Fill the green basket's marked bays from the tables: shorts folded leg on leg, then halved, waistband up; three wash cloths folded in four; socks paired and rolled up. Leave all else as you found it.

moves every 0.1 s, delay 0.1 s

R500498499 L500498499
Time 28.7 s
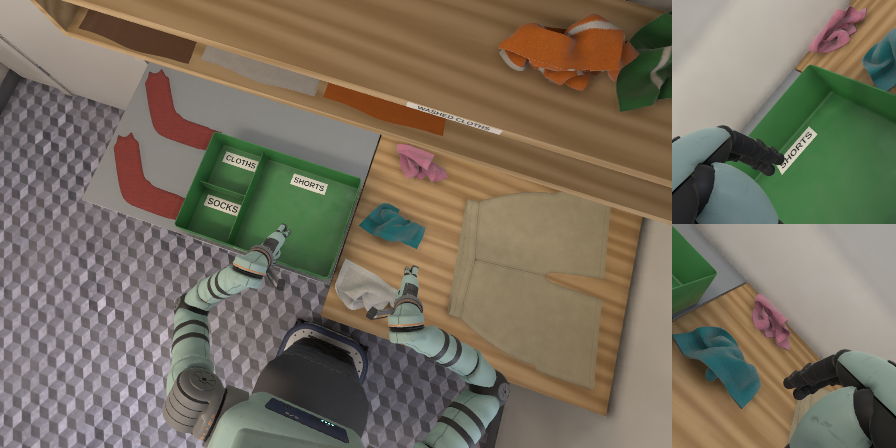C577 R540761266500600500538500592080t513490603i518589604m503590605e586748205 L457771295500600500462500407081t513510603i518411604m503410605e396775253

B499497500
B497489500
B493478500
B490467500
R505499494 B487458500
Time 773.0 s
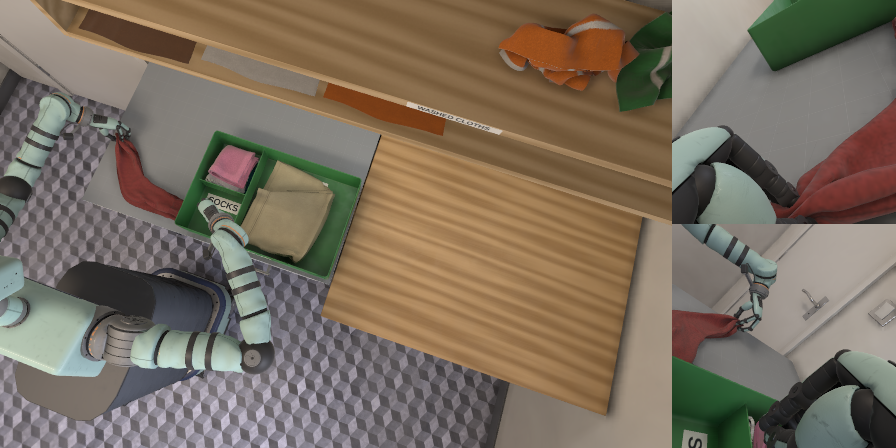C577 R405775323482595525443469576000t511536602i519542605m503540605e446746225 L312815397509597478402504479008t514478604i517465603m504451604e251783340

L500492495510500503500t500485495i498509495
L500492494510500502500t500486496i498508496
L500492494509500502500t500488497i498506497m500499501
L501493494509500503500t501485495i498509495m500501500
L501493494509500503500t501482494i498511494
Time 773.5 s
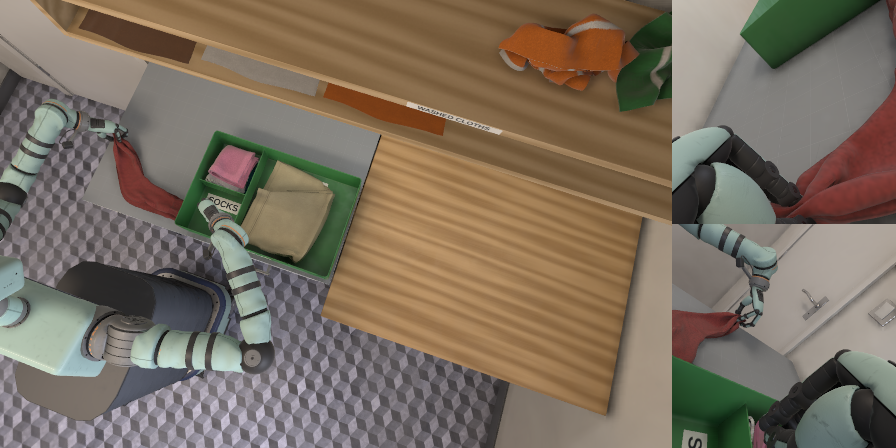C577 R405775323482595525443469576000t511536602i519542605m503540605e446746225 L312811395504600496402503478007t513478604i517464603m504451603e246786337

Rt499501500 L500494494509500502500t502479493i498513493m500503499
L500495494508500502500t501486496i499509495m499500500
L500496495507500502500t500490498i499506497m500498501
L500497497t500490497
L500498498501500500500
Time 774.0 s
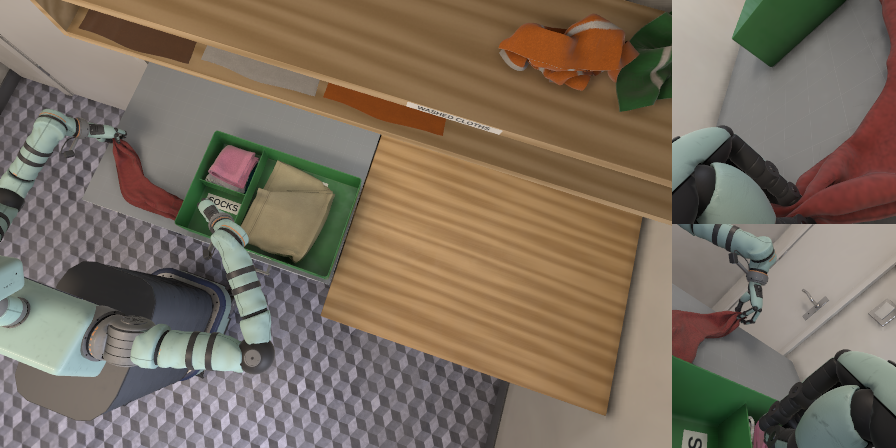C577 R405775323482595525443469576000t511537602i519542606m503541605e446746226 L312808393499599513402502479007t513477604i517464603m503452603e242788335

hold
hold
hold
hold
L500498497504500501500
L500497495508500502500
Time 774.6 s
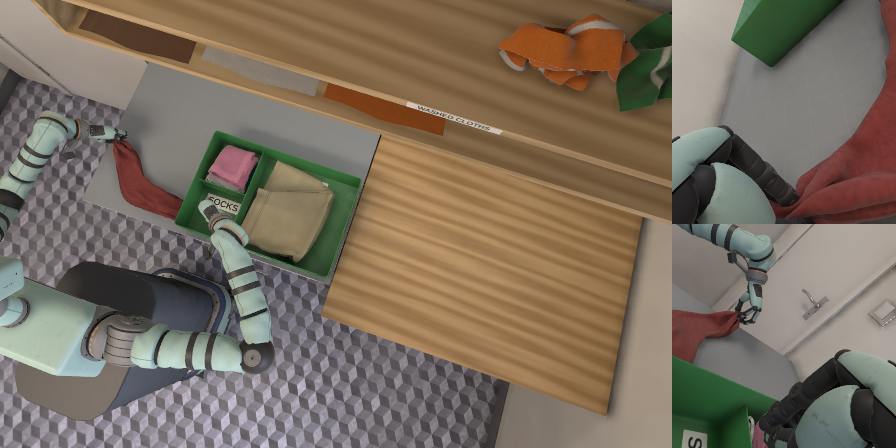C577 R405775323482595525443469576000t511537602i519542606m503541605e446746226 L313808393499599515402502479008t513477604i515464603m504451604e242788334

L500497493510500502500
L501498492511500503500
L501499492511499503500
L501499493511500503500e500511490
L501499492512500503500
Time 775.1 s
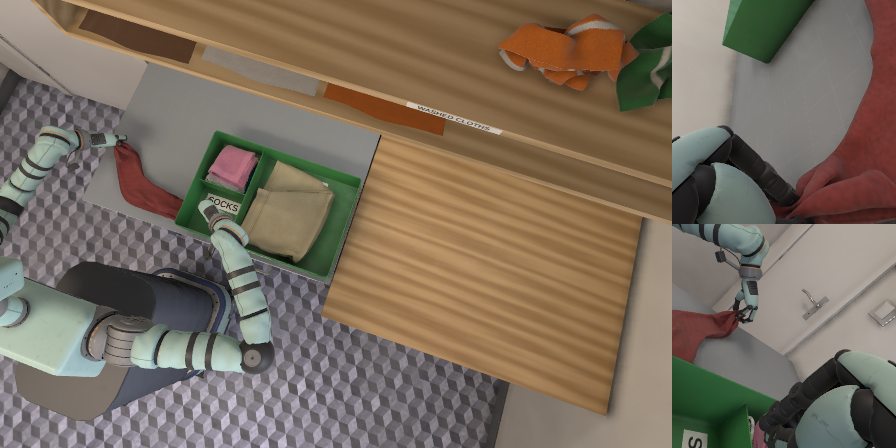C577 R405775323482595525443469576000t511537602i519542606m503541605e446746226 L313808390493594534402501478008t513477604i515464603m504451604e240792331

L501499492512500503500
L501500492512500503500
Ri500498499 L501500492513500503500
L501500491513500503500
L501501491512500503500
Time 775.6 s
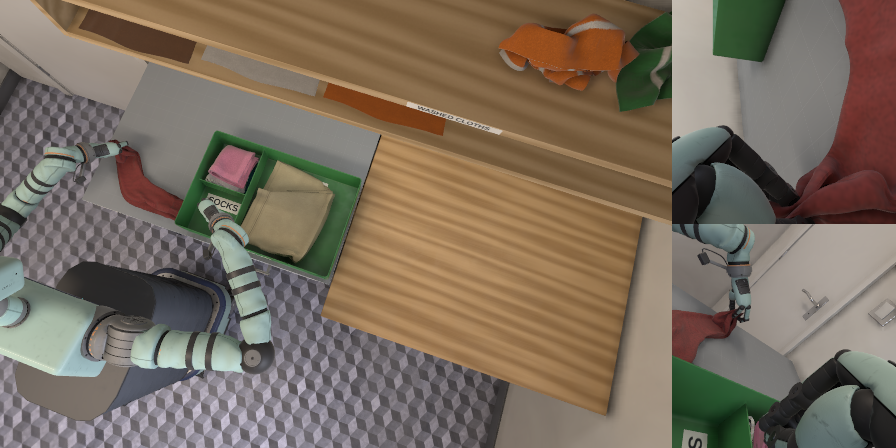C577 R405775323482595525443469576000t511537602i519542605m503541605e446746226 L314808387489584554402501479008t513477604i515464603m504451604e239797325

L501502492512500503500
Ri500501500 L501503492513500503500
L501503493513500503500
L500504493512500503500
L501505492511500502500
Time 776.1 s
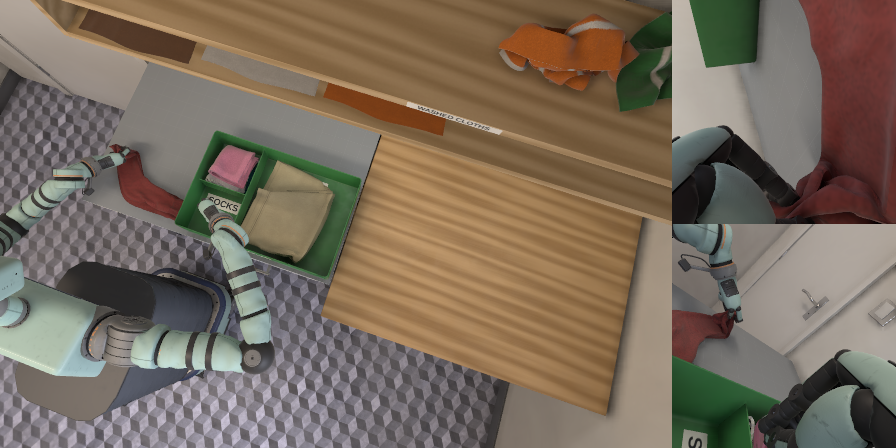C577 R405775323482595525443469576000t511536602i519540605m503541605e446746226 L315809383484566574402500479008t513477604i515463603m504451604e238803317

L501505493511500502500
Rt499500499 L500505494510500502500
L500504495509500502500
L500502497
Rt499501500
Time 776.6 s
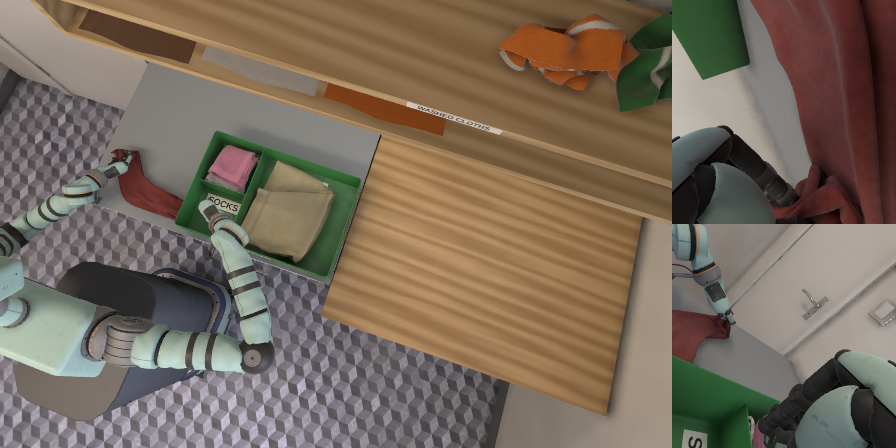C577 R405775323482595525443469576000t510535602i518540605m503541605e446746226 L316812380482551584402500479008t513477604i515463603m504451604e237806311

L499499499
hold
Rm500499499 L499498499501500500500
hold
L499499499
L500500497
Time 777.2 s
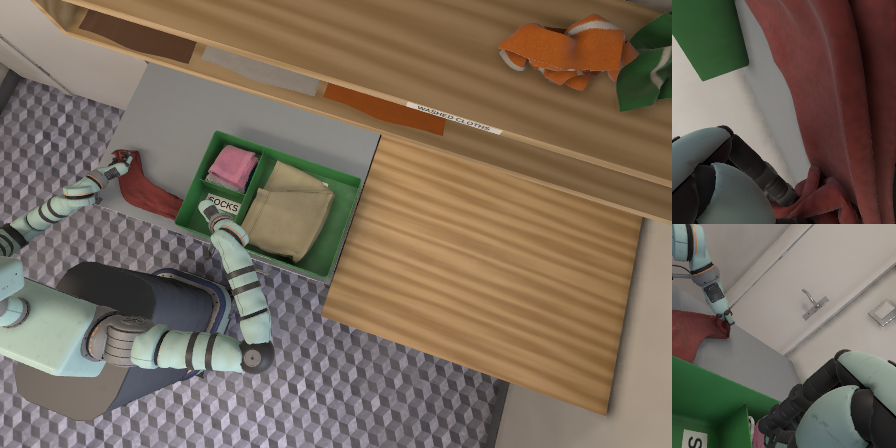C577 R405775323482595525443469576000t510535602i518540605m503541605e446746226 L315812380482550585402500479008t513477604i515463603m504451604e236807310

L500501495
L500501494501500500500
L500501494
L500501494
L500500495
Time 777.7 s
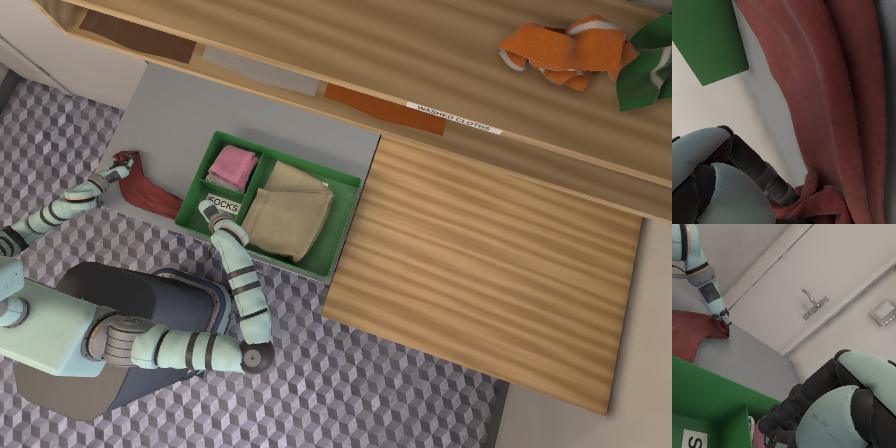C577 R405775323482595525443469576000t510535602i518540605m503541605e446746226 L316813378482549585402500479008t513477604i515463603m504451604e237808308

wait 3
L499499500
hold
Lt500498499i502499500m499493501
Lt500512501i502479504m499484502
Lt500521501i502461502m500474501
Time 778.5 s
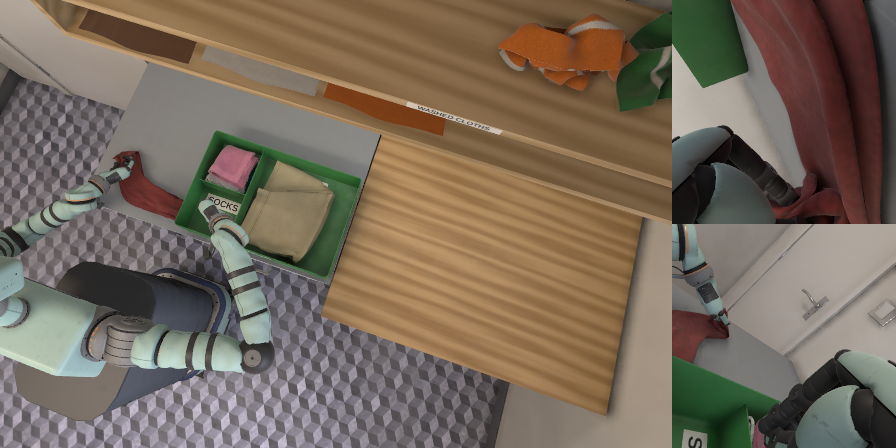C577 R405775323482595525443469576000t510535602i518540605m503541605e446746226 L316814377482549585402500479009t513477604i516463604m504449604e237808307

Lt500521501i501466501
Li500479499m500486500
L499499499501500500500i500490499m500494500
hold
Li500498499
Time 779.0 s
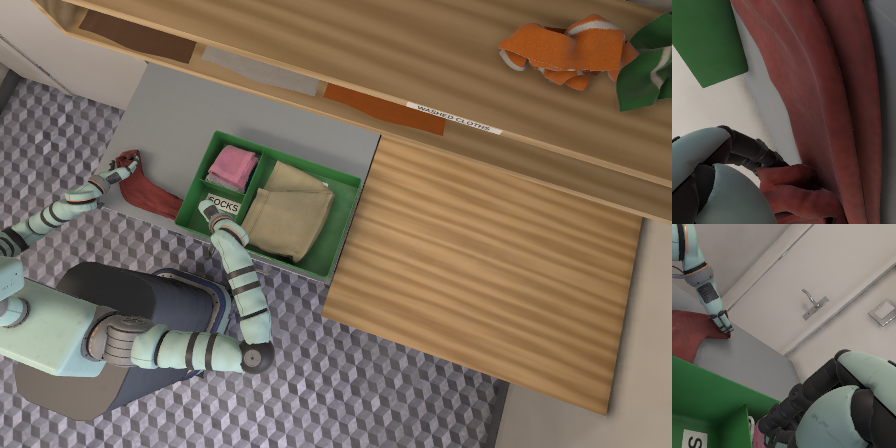C577 R405775323482595525443469576000t510535602i518540605m503541605e446746226 L316814377482549585402500479063t513499605i517425606m503422606e237808307

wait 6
L499499500
hold
hold
L499488501495500499500
L498478502491499498500
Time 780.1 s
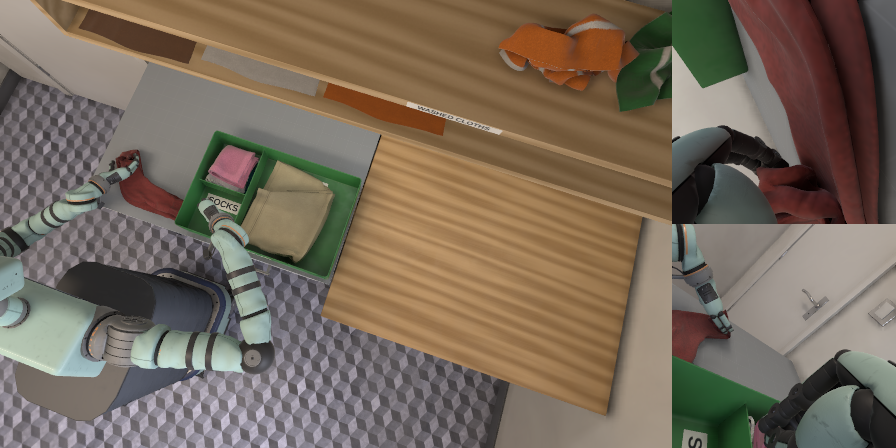C577 R405775323482595525443469576000t510536602i519540605m503541605e446746226 L316814377482548586402500479066t513500605i518422605m503421606e237808307

L498478501489499498500
L498480501489499497500
L498483502489496497500
L498485503488493498500
L499487505488492498500
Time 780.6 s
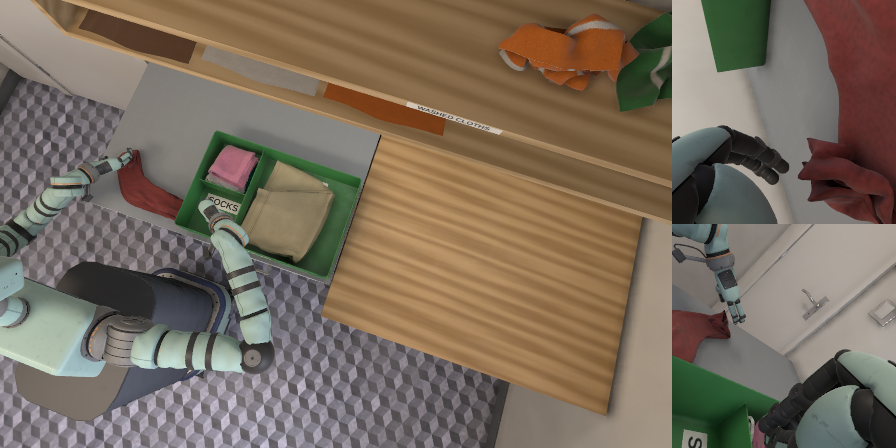C577 R405775323482595525443469576000t510536602i519540605m503541605e446746226 L315804378481567572403500474066t513500605i518422605m503421606e242806314

L499488505487491497500
Ri499500500 L498489505487491497500
L498490505487491498500
L498491506487491498500
L499492506487491497500
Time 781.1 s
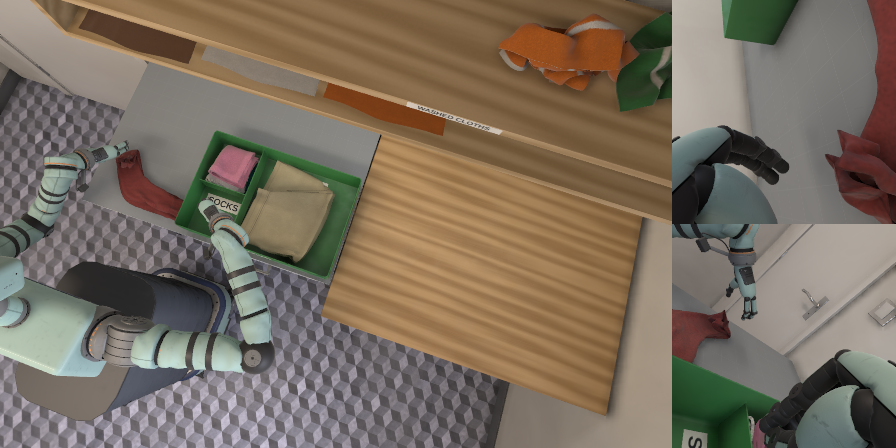C577 R405775323482595525443469576000t510536602i518541605m503541605e446746226 L315799380474584548409496459066t513500605i518422605m503421606e256805319

L498493505487490496500
L498494505488489496500
L498495505489487496500
Ri500498500 L498496505490486495500e510492508
L498496505491486495500e501490511
